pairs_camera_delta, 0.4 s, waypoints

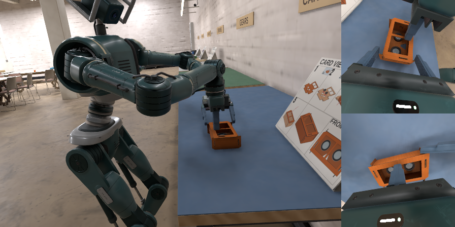R 167 47 822, 10 95 29, 6 -30 95, 0. L 193 28 889, 2 79 -61, -99 8 7, 97. Base. Camera 357, -9 -95 -29

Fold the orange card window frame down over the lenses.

R: position x=-6 y=-32 z=-15 rotation rx=+0.0 ry=+0.0 rz=+0.2 grip=+40 | L: position x=+0 y=+0 z=+0 rotation rx=-0.1 ry=-0.6 rz=-0.1 grip=+13 | base forward=+0 left=+0 turn_left=+0.0
